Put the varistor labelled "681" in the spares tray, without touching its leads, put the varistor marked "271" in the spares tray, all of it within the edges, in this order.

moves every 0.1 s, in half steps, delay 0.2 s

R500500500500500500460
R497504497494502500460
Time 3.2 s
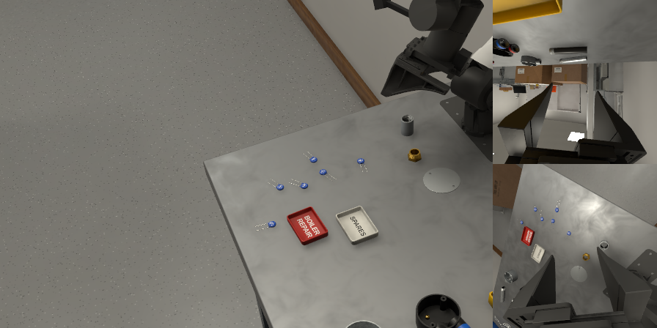C542 R536704512453588491546533582075 L568710356419558491499483401075

R490510493485506502464
R482522489473512499500
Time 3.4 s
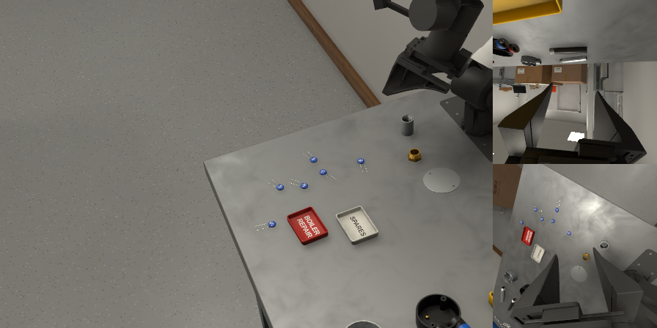C542 R536704512452587490546534582040 L568710356419558491499483401075

R479536488467516493500
R473546486458520486500
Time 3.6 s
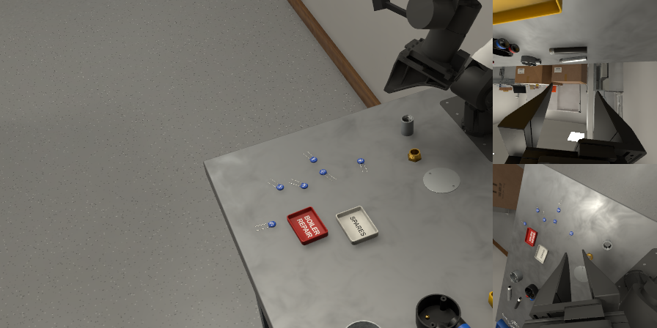C542 R534705511452586485549541577026 L568710356419558491499483401075

R468556487454520478500
R465560490453522474500
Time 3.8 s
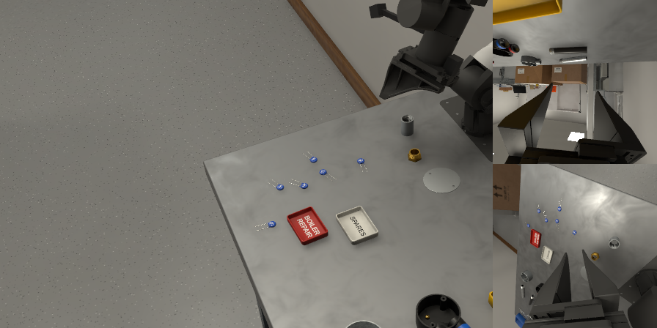C542 R532709510454585476555549567026 L568710356419558491499483401075

R465562492454520470500
R465554492457520467500
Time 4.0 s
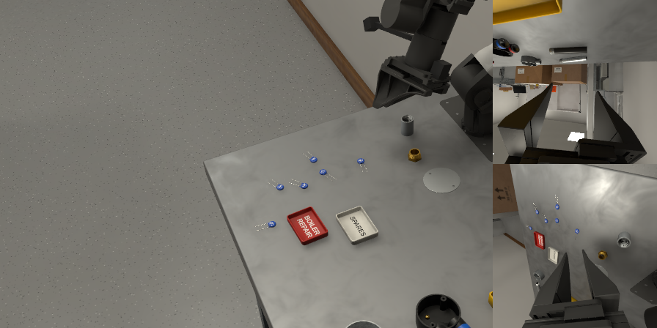C542 R529715509459584465564554554026 L568710356419558491499483401075

R464544494461518464500
R471540494464518458500
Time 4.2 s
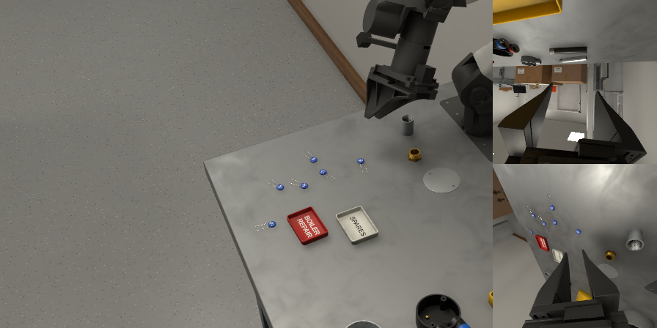C542 R525720508466582454573554542026 L568710356419558491499483401075

R475536493468518453500
R479534492471516450500
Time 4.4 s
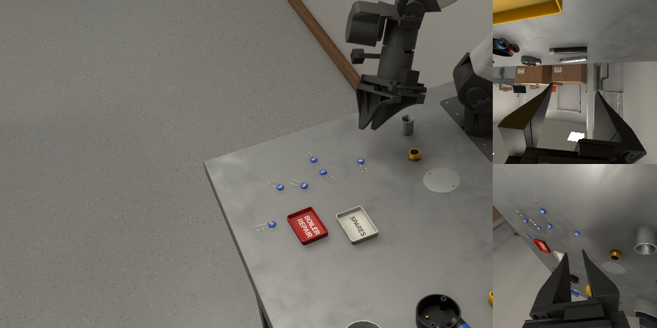C542 R523726508476581446583546532026 L568710356419558491499483401075

R486534492476516447500
R492530491481514449500
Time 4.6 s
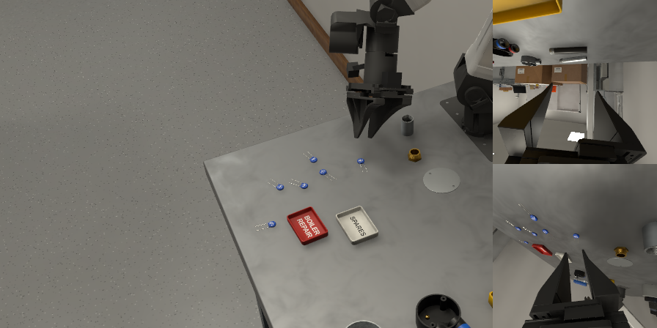C542 R521730507486579440590535525026 L568710356419558491499483401075

R496522493486510454500
R498514491491506466500
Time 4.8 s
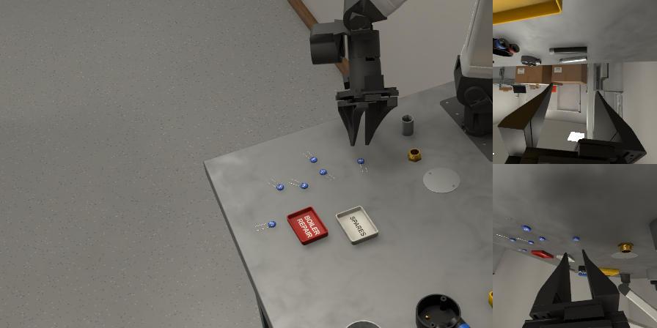C542 R520733507495576436596521518026 L568710356419558491499483401075

R501508490494504477500
R503502490496504486500
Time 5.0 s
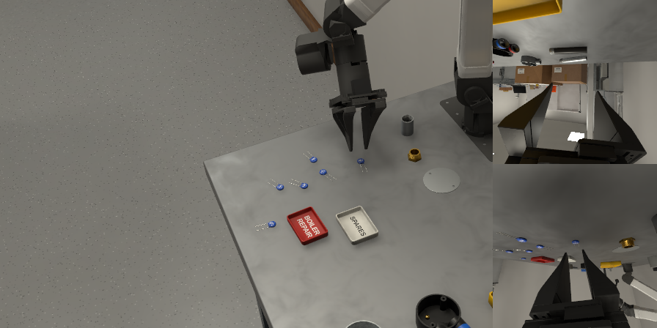C542 R519735507503575434598511516026 L568710356419558491499483401075

hold
hold
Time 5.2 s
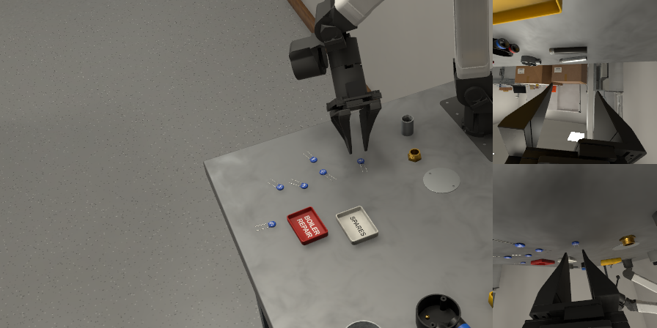C542 R519736507505574433599507515026 L568710356419558491499483401075

hold
hold
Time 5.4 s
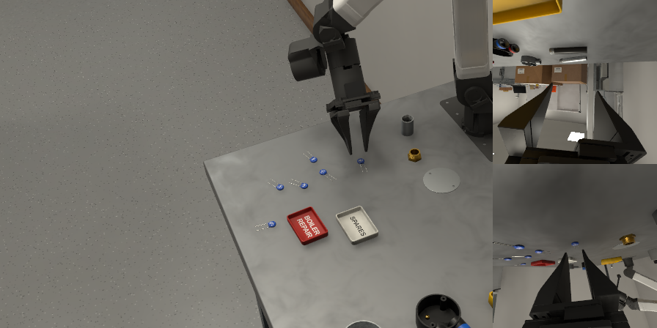C542 R519736507505574433599507515026 L568710356419558491499483401075

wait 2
R505508489497500497500
R509522484497498497500
R511528482
R511526484
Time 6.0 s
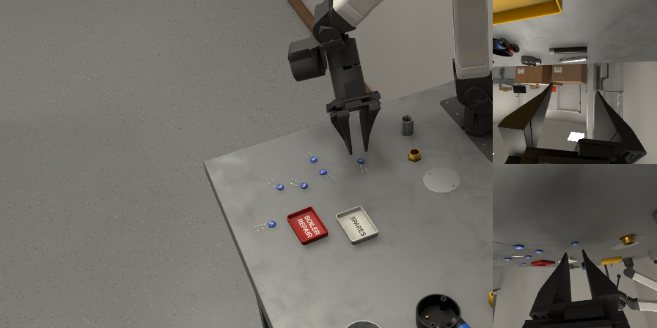C542 R519737506505574433599507515026 L568710356419558491499483401075

R507518490
R504514493
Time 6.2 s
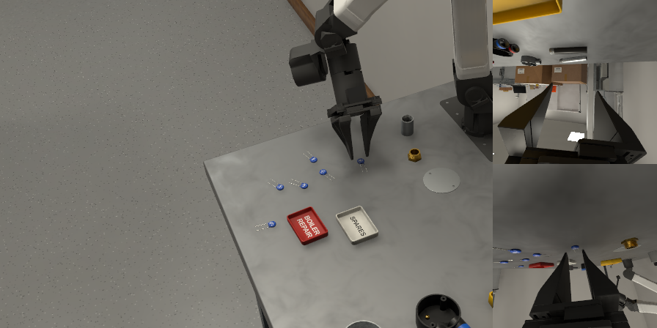C542 R520739505506574433598507516026 L568710356419558491499483401075

hold
hold
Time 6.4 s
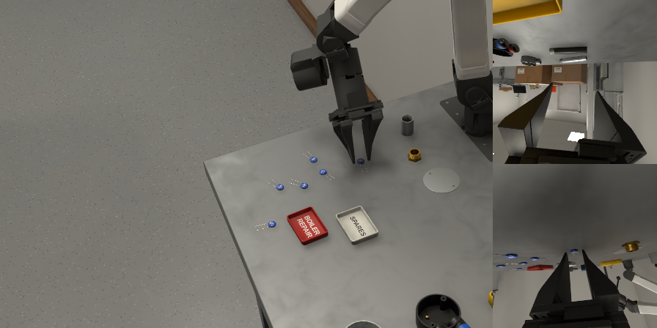C542 R520740505506574433599507516026 L568710356419558491499483401075

R502512501502500499500
R500512506506500500495
R502514509
R502514507506498500495
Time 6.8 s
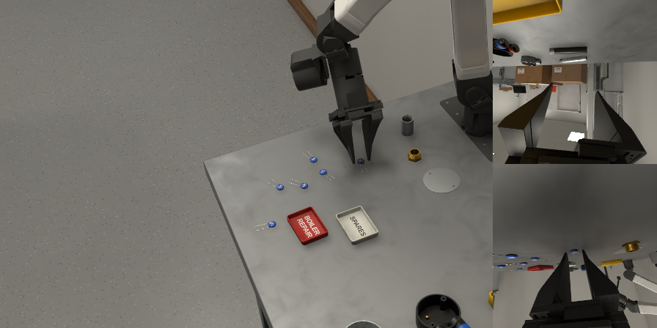C542 R520740505506574433599506515023 L568710356419558491499483401075

R500512506
R500512506506498502495
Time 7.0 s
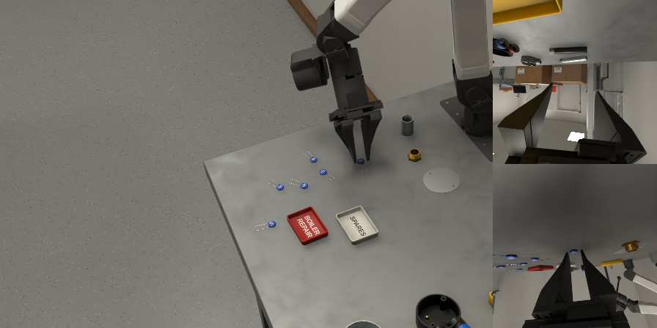C542 R520740505506574433599506515018 L568710356419558491499483401075

hold
R500510506506498502496
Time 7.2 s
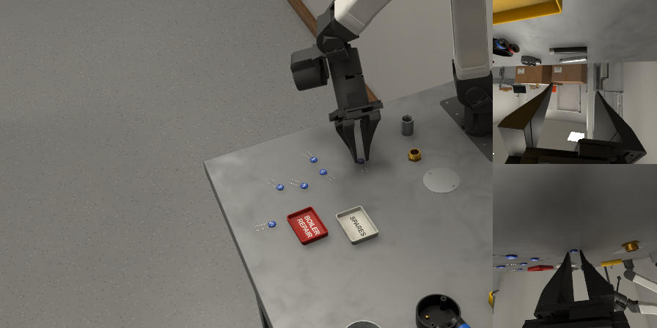C542 R520740505506574433599506515014 L568710356419558491499483401075

R499494502504500501500
R495478496501502502500
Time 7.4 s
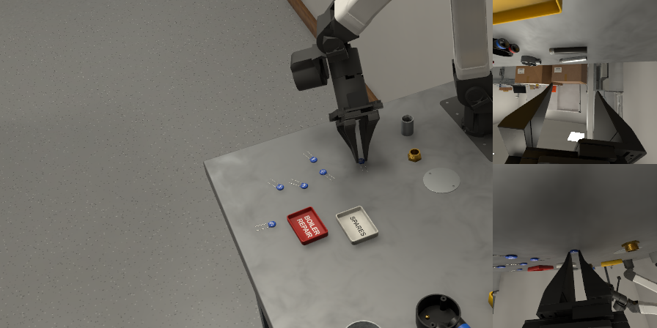C542 R520740505506574433599506515013 L568710356419558491499483401075

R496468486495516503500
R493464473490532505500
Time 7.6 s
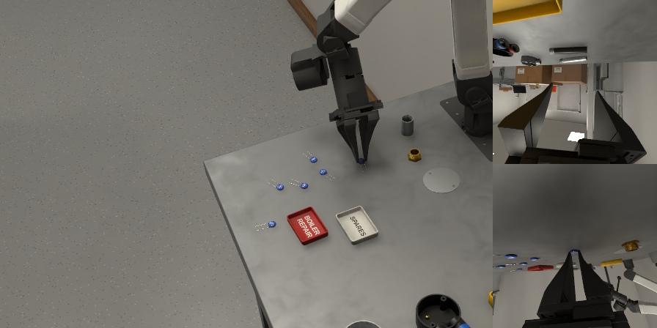C542 R521739504506574433599505515013 L568710356419558491499483401075

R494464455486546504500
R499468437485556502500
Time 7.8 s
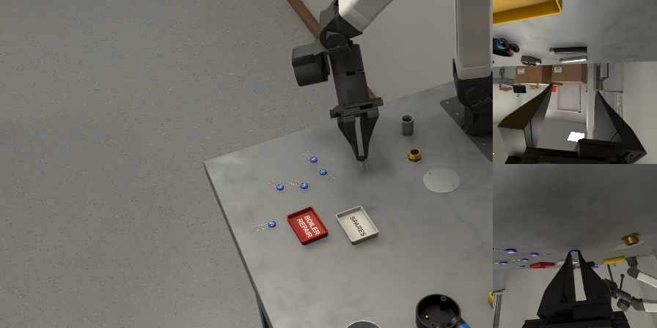C542 R520735502498572431600507505013 L568710356419558491499483401075

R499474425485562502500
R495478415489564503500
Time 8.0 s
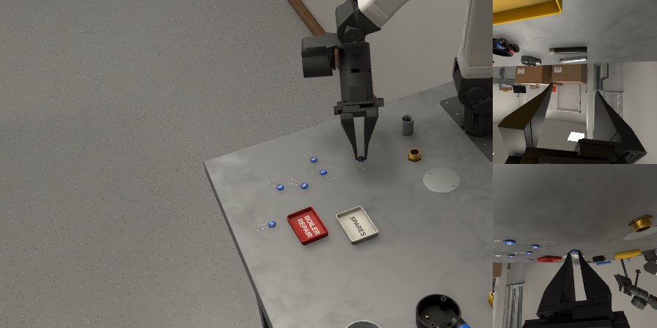C542 R519732496484569429599507485014 L568710356419558491499483401075

R491482408489564501500
R492484406487564502500
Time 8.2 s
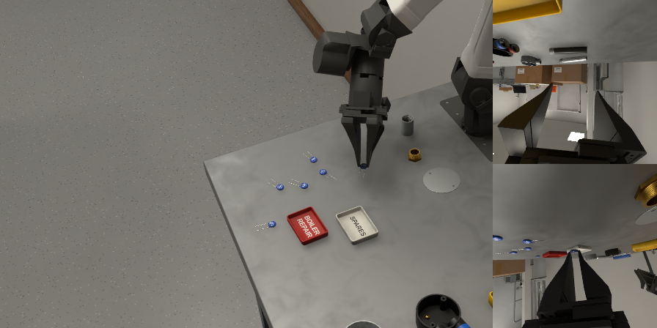C542 R519729488469566432593506464013 L568710356419558491499483401075

R490488404487564501500
R493490409490562499500
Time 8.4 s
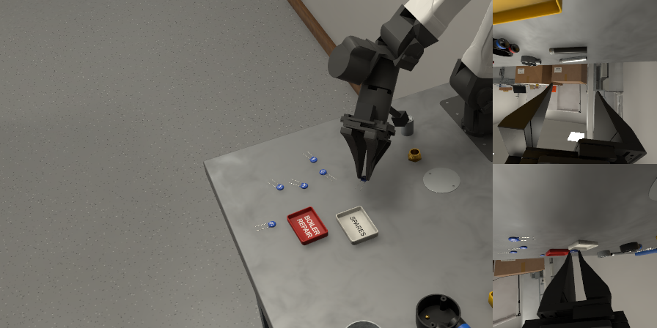C542 R518728478454564438582504443013 L568710356419558491499483401075

R496500420495560496500
R499504433497558495500
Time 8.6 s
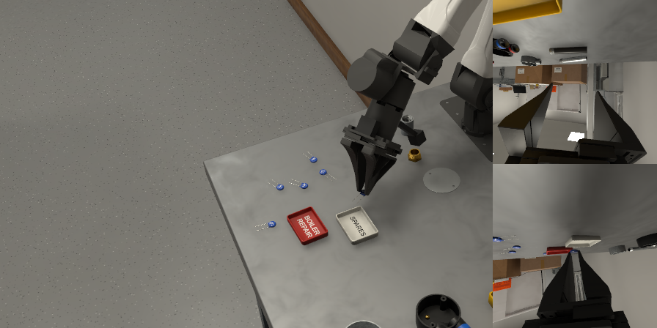C542 R518728469442563448568501427013 L568710356419558491499483401075

R497504451497550497500
R497504468499540498500
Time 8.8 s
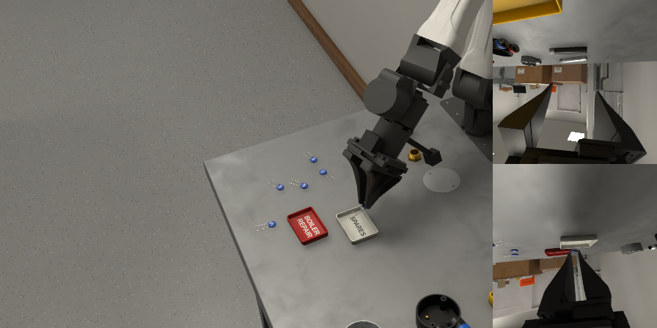C542 R518729463434564460552500414013 L568710356419558491499483401075

R499504483501528498500
R500504492501518498500
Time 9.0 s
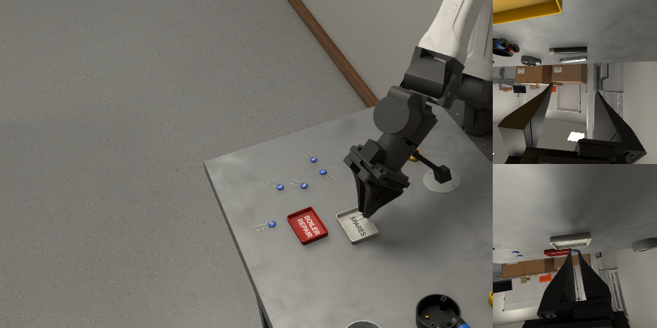C542 R518730460430564469539498408013 L568710356419558491499483401075

R501502498
hold
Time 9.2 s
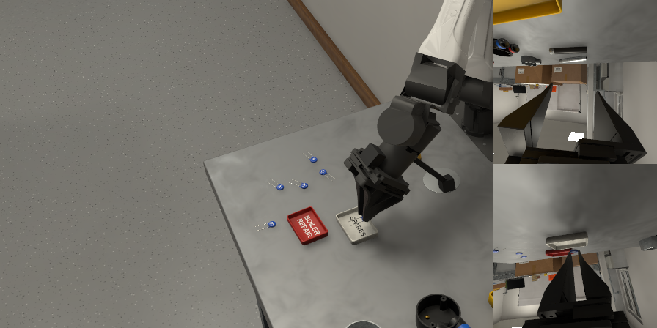C542 R518730459428565474532497405013 L568710356419558491499483401075

hold
hold
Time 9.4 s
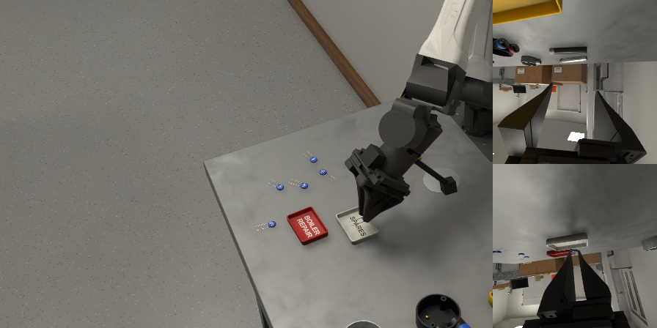C542 R518730459428565474532497405013 L568710356419558491499483401075

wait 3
R504512495501500498500
R509526492497498497500
R509530490
R508530494497500497500
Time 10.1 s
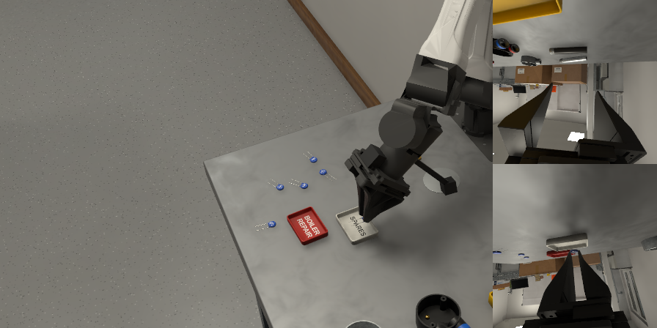C542 R518731459429565474532497405013 L568710356419558491499483401075

R505526497
R504522499499498496510
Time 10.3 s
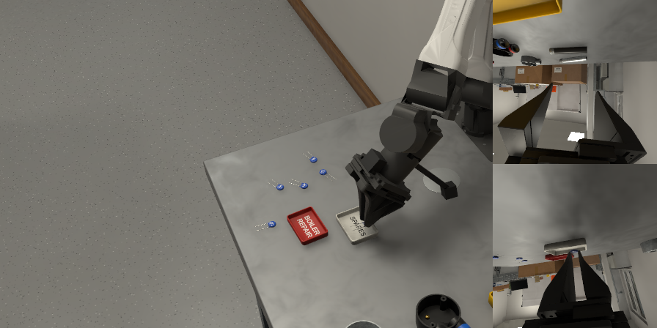C542 R519733458429565473532496406013 L568710356419558491499483401075

R506516500501498498505
hold
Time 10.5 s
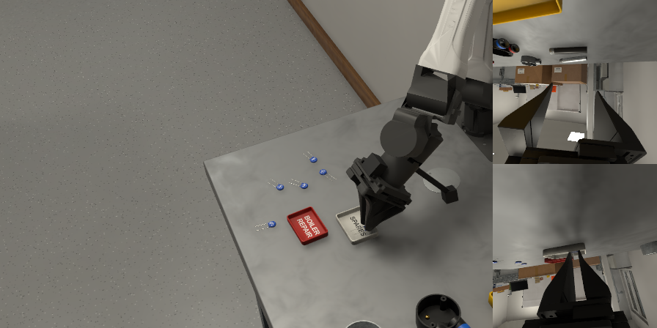C542 R519735458429565473532495405013 L568710356419558491499483401075

R504510501501500498500
R503510503
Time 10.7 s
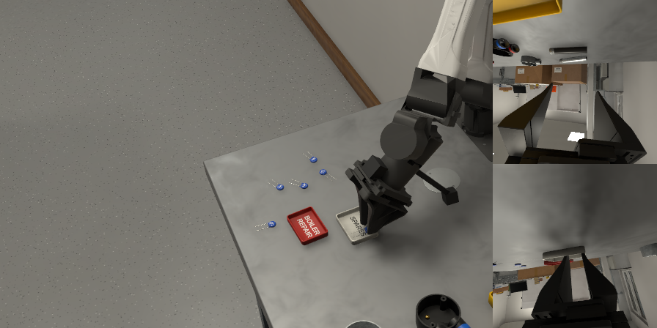C542 R519736457429565472533495406018 L568710356419558491499483401075

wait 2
R499490502498502499500
R494472505498506501500
R493460510494516505500
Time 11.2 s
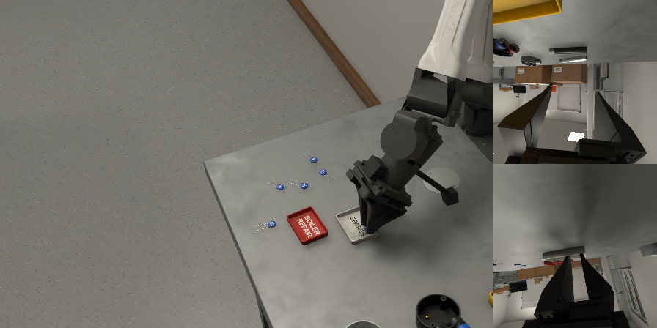C542 R519735458429565472532495406018 L568710356419558491499483401075

R486452519493528509500
R473450542493542510500
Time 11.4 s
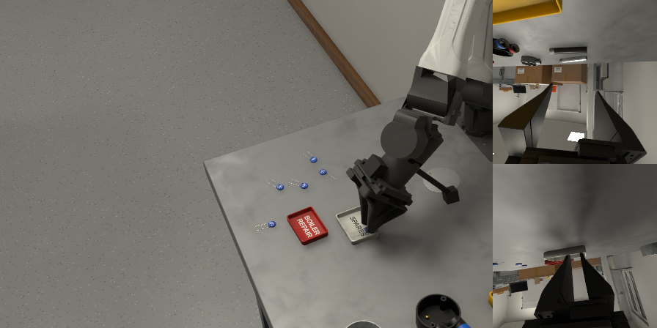C542 R519733459428565475529495404018 L568710356419558491499483401075

R463454564493552510509
R458464581493556509500
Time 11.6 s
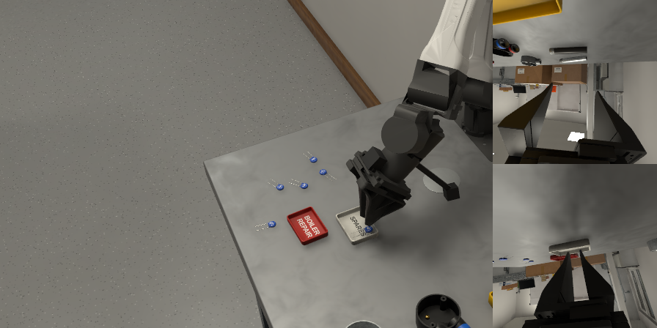C542 R518731462425564481520495402018 L568710356419558491499483401075

R456476594496556505500
R458490596499554502500
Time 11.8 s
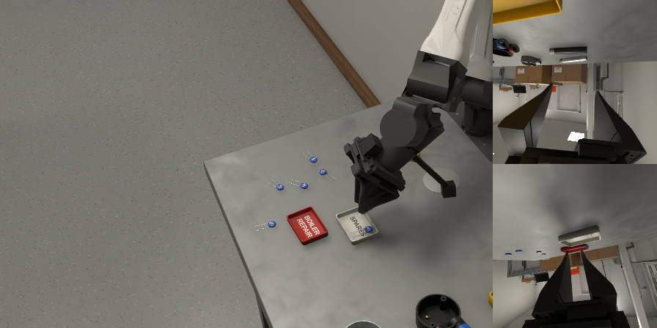C542 R514728469421562494502494400027 L568710356419558491499483401075

R460504595501554498500
R461512586499556496500
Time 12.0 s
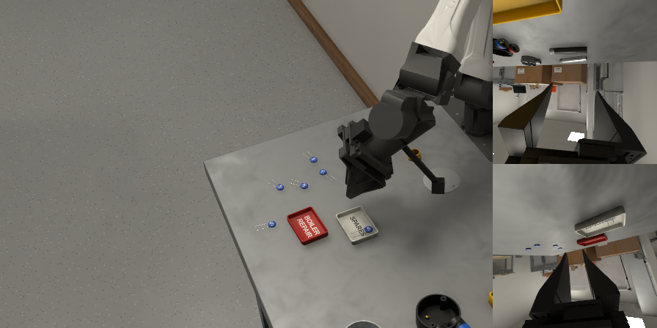C542 R511727478422561508484493401027 L568710356419558491499483401075

R463518577498554493500
R473518557498546493500
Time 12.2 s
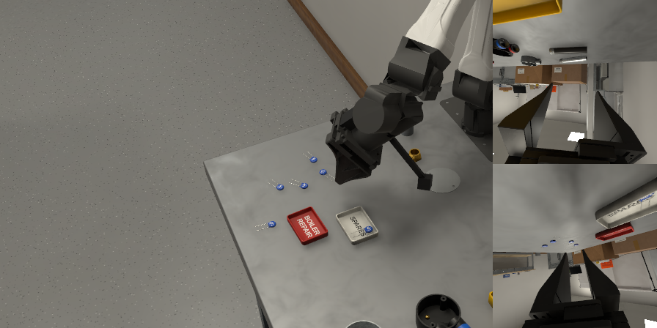C542 R507728488425562522467493406027 L568710356419558491499483401075

R483518539498538493500
R489512524499528496500
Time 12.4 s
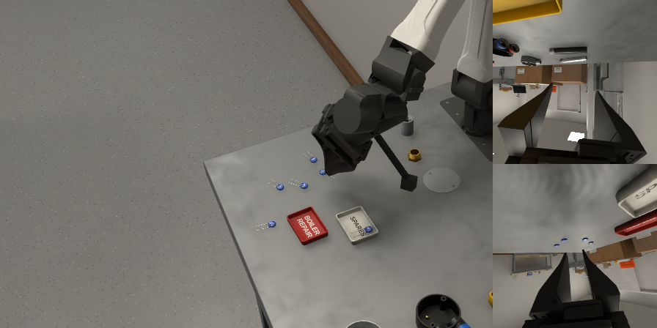C542 R504730494431565533451493413027 L568710356419558491499483401075

R494506515501518498500
hold
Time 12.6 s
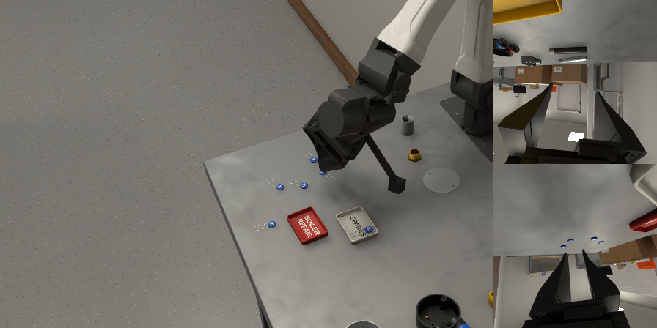C542 R502732497437567540442493419027 L568710356419558491499483401075

hold
hold
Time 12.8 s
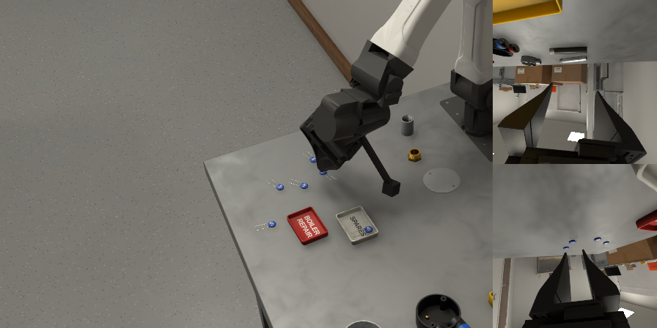C542 R502733498439567542438493422027 L568710356419558491499483401075

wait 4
R497514510501502498500
R497528512
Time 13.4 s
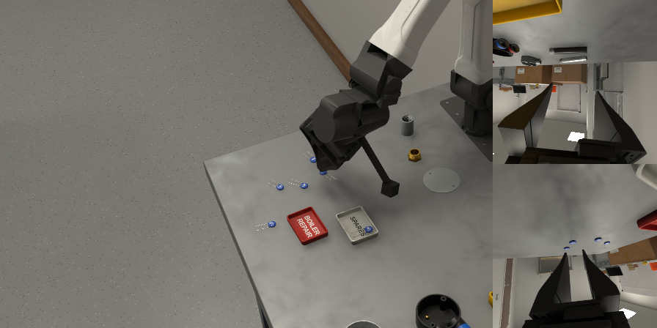C542 R502733498439567542438493422027 L568710356419558491499483401075

R497536512501500498500
R500534508
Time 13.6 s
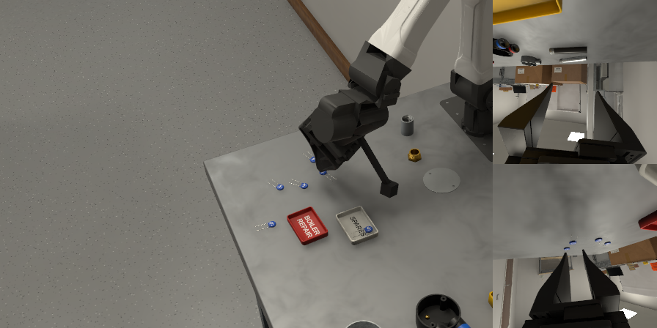C542 R501734498439567542438492422027 L568710356419558491499483401075

R502526507
R503520503
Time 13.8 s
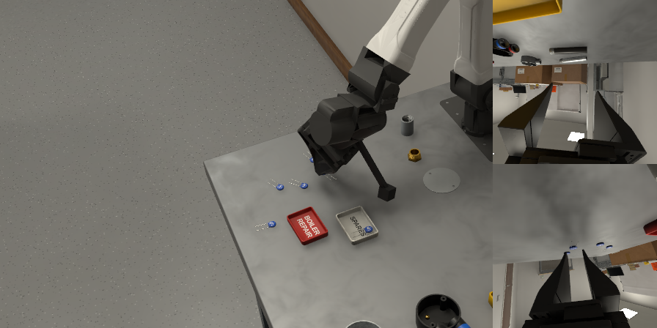C542 R501737499439567542438492422027 L568710356419558491499483401075

hold
hold
